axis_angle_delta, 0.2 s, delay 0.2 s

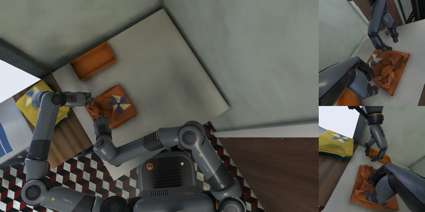R 423 306 883, -2 11 -99, 99 16 0, 23, tips 17 27 124, 25 66 125, 6 67 125, -14 66 121. L 551 384 887, 11 1 -99, -3 100 1, 22, tips 17 -28 124, 25 -66 125, 6 -66 125, -14 -66 121. Base. Camera 352 25 2049, 13 -1 -99, -9 -100 0

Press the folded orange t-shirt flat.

right position: 0.1 -0.2 0.4; rotation: -0.95 0.29 0.14 0.1; gripper: 2.3; thumb: 0.0 0.0 0.0; index: 0.0 0.0 0.0; middle: 0.0 0.0 0.0; ring: 0.0 0.0 0.1
left position: 0.0 0.0 0.4; gripper: 2.2; thumb: 0.0 0.0 0.0; index: 0.0 0.0 0.0; middle: 0.0 0.1 0.0; ring: 0.0 0.0 0.0
base: 0.0 0.0 0.0
